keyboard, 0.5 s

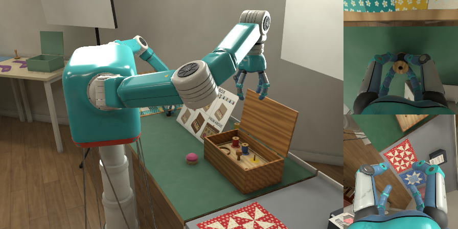R 234 350 947, 1 100 0, 65 -1 -76, 65, tips 0 -40 123, 39 0 123, 0 39 123, -40 0 123. L -46 789 1858, -12 99 1, 35 3 93, 26, tips 0 20 123, 19 0 123, 0 -20 123, -21 0 122. Base. Camera 825, -1 40 92, 100 3 0

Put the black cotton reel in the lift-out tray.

R> x1 L> d5 r16 s9 e4 x15 thumb 0 -2 -1 index -2 0 -1 middle 0 2 -1 ring 2 0 -1
